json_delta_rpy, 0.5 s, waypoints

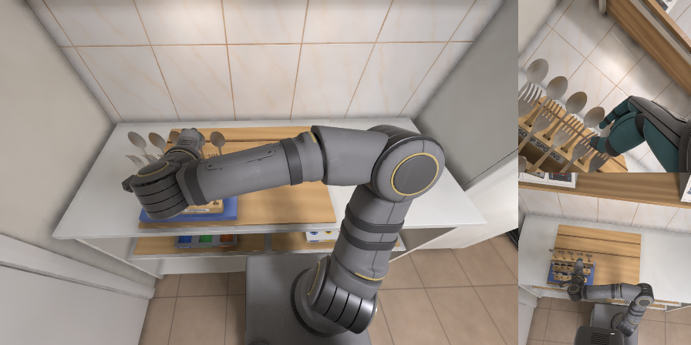R 345 297 241, 45 7 -89, 89 -10 44, 8, tips 13 24 104, 13 54 105, 5 36 62. Base. Head -2 53. Camera 13 157 596, 60 -2 -80, -3 -100 0

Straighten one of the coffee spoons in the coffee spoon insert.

{"arm": {"position": {"x": -56.8, "y": 42.6, "z": -52.5}, "rotation": {"roll": 6.8, "pitch": -1.9, "yaw": 3.4}, "thumb": {"thumb_x": 0.4, "thumb_y": 0.1, "thumb_z": 0.1}, "index": {"index_x": -0.2, "index_y": 0.2, "index_z": 0.0}, "middle": {"middle_x": -0.1, "middle_y": 0.0, "middle_z": -0.8}}, "base": {"forward": 0.0, "left": -0.1, "turn_left": 0.0}}
